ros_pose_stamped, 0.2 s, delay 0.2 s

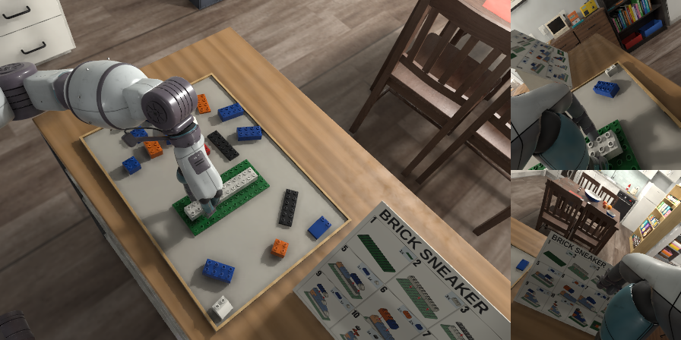R 671 -452 364, 0 0 -100, 100 0 0, 119, tips 21 -14 152, 30 130 154, 6 130 155. L 697 11 43, 0 -4 -100, -12 99 -4, 13, tips 22 -36 153, 24 -81 154, 9 -56 79. Base. Camera 505 -319 848, 37 36 -85, 82 -56 12
right_pose: {position: {x: 0.6712, y: -0.4525, z: 0.3645}, orientation: {x: 0.707, y: 0.707, z: 0.000, w: 0.000}}
right_gripper: {position: 0.1190}
right_thumb: {thumb_x: 0.0213, thumb_y: -0.0136, thumb_z: 0.1519}
right_index: {index_x: 0.0299, index_y: 0.1296, index_z: 0.1536}
right_middle: {middle_x: 0.0058, middle_y: 0.1303, middle_z: 0.1545}
left_pose: {position: {x: 0.6974, y: 0.0105, z: 0.0433}, orientation: {x: 0.062, y: -0.998, z: 0.020, w: 0.002}}
left_gripper: {position: 0.0125}
left_thumb: {thumb_x: 0.0215, thumb_y: -0.0357, thumb_z: 0.1527}
left_index: {index_x: 0.0236, index_y: -0.0811, index_z: 0.1544}
left_middle: {middle_x: 0.0086, middle_y: -0.0561, middle_z: 0.0787}
base: {forward: 0.0000, left: 0.0000, turn_left: 0.000}

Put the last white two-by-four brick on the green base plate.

right_pose: {position: {x: 0.6710, y: -0.4523, z: 0.3647}, orientation: {x: 0.707, y: 0.707, z: 0.000, w: 0.000}}
right_thumb: {thumb_x: 0.0212, thumb_y: -0.0135, thumb_z: 0.1519}
left_pose: {position: {x: 0.7013, y: 0.0104, z: 0.0404}, orientation: {x: 0.065, y: -0.998, z: 0.016, w: 0.002}}
left_gripper: {position: 0.0000}
left_thumb: {thumb_x: 0.0247, thumb_y: -0.0606, thumb_z: 0.1446}
left_index: {index_x: 0.0272, index_y: -0.0571, index_z: 0.1465}
left_middle: {middle_x: 0.0087, middle_y: -0.0562, middle_z: 0.0787}
base: {forward: 0.0000, left: 0.0001, turn_left: 0.000}
